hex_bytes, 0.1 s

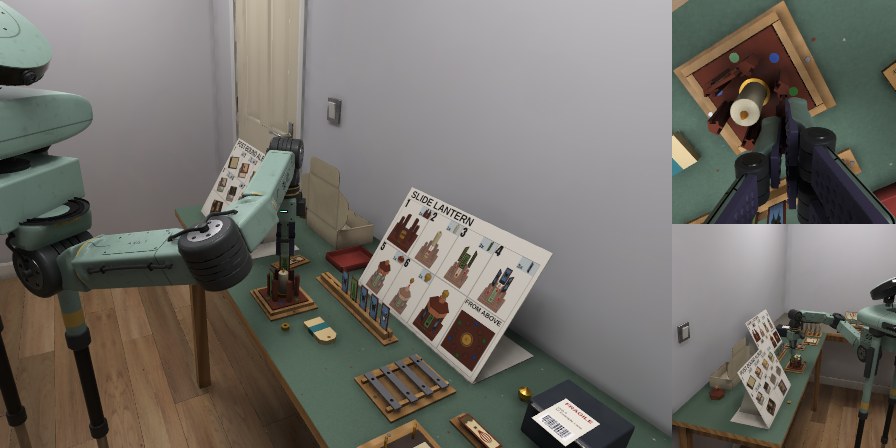R -95 491 966, 0 100 0, -1 0 100, 1. Base. Camera 1438, 2 39 92, 100 -6 0

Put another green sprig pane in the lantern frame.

800801820800800800FFF800800800
